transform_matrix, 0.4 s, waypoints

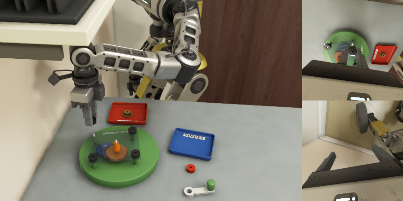R 42 -272 459, 0 0 -100, 0 100 0, 110. L 488 425 965, 0 0 -100, -64 -77 0, 24. Base. Camera 660 1136 1532, -37 -73 -58, -89 45 0
right matrix: -1.000 0.001 0.000 0.042 0.001 1.000 0.002 -0.272 0.000 0.002 -1.000 0.459; gripper: 0.110
left matrix: 0.771 -0.637 -0.004 0.488 -0.637 -0.771 0.001 0.425 -0.004 0.001 -1.000 0.965; gripper: 0.024
base: 0.000 0.000 0.000

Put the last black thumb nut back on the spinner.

left matrix: 0.770 -0.638 0.003 0.489 -0.638 -0.770 -0.002 0.426 0.004 0.000 -1.000 0.930; gripper: 0.000
